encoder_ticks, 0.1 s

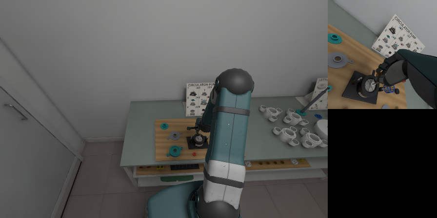R joints 22 43 126 -25 0, 511 -167 948, 0 0 -100, 93 -38 0, 6, tips 15 35 124, 24 56 126, 6 57 125. Torso joints 787. Camera 19 158 1739, 67 -12 -73, -18 -98 0
2299,2532,3476,1764,2050,6,15,35,124,24,56,126,6,57,125,787

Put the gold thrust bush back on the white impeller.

2337,2537,3460,1774,2046,0,16,42,123,23,52,124,7,55,124,787
